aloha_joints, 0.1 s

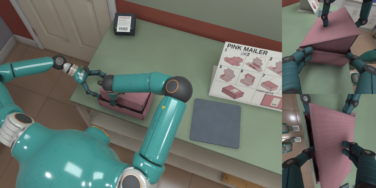R joints 126 34 -103 112 84 -58 103, 417 43 112, 27 10 -96, 96 5 27, 70, tips 0 -45 146, 12 41 147, -12 43 146. L joints 51 77 -51 108 136 -42 18, 430 146 84, 5 -86 -50, -99 -11 9, 90, tips 0 55 145, 12 -50 146, -12 -54 146. Torso joints 449. Base. Camera -34 -305 1232, 39 20 -90, 41 -91 -2
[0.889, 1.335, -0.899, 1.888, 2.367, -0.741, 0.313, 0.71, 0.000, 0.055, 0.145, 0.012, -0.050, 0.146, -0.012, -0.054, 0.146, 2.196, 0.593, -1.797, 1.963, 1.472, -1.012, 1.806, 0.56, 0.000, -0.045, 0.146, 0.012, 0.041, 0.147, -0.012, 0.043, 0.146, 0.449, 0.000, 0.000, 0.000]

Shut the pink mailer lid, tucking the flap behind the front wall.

[0.896, 1.325, -0.923, 1.877, 2.340, -0.748, 0.325, 0.69, 0.000, 0.052, 0.145, 0.012, -0.050, 0.147, -0.012, -0.053, 0.146, 2.182, 0.597, -1.786, 1.943, 1.526, -1.012, 1.768, 0.44, 0.000, -0.042, 0.146, 0.012, 0.038, 0.147, -0.012, 0.039, 0.146, 0.447, 0.000, 0.000, 0.000]
